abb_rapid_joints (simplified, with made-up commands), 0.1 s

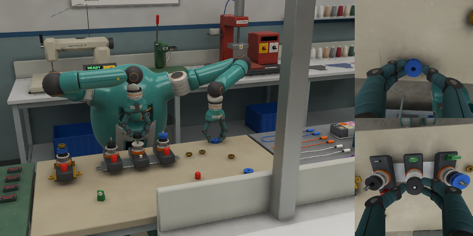R joints 130 55 -75 105 110 -93 -9, 452 -57 133, 0 0 -100, 1 100 0, 29, tips 0 -23 145, 12 23 146, -12 23 146. L joints 104 109 -76 140 -81 77 -36, 348 323 18, 1 1 -100, 0 -100 -1, 31, tips 0 25 146, 12 -23 147, -12 -23 147. Torso joints 368. Base. Camera 1867 -319 688, -90 28 -33, 30 96 -1
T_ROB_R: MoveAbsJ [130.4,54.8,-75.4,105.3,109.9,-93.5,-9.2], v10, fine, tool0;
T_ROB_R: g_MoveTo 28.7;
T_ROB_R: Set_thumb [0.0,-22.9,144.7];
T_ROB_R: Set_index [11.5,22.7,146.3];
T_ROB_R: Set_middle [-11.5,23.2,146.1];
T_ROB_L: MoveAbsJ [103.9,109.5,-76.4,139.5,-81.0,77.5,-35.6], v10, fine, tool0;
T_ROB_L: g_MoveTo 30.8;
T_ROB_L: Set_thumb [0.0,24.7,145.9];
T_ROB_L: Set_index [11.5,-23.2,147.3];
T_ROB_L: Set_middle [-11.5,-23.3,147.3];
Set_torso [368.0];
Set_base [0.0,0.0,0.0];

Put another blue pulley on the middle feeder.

T_ROB_R: MoveAbsJ [129.6,54.9,-77.5,106.7,108.6,-90.8,-8.9], v150, fine, tool0;
T_ROB_R: g_MoveTo 14.2;
T_ROB_R: Set_thumb [0.0,-8.4,139.7];
T_ROB_R: Set_index [11.5,11.9,143.2];
T_ROB_R: Set_middle [-11.5,12.3,143.0];
T_ROB_L: MoveAbsJ [103.7,109.4,-76.5,139.6,-81.2,77.3,-35.6], v10, fine, tool0;
T_ROB_L: g_MoveTo 15.3;
T_ROB_L: Set_thumb [0.0,13.8,141.2];
T_ROB_L: Set_index [11.5,-15.3,144.2];
T_ROB_L: Set_middle [-11.5,-15.5,144.2];
Set_base [0.0,-0.1,0.0];
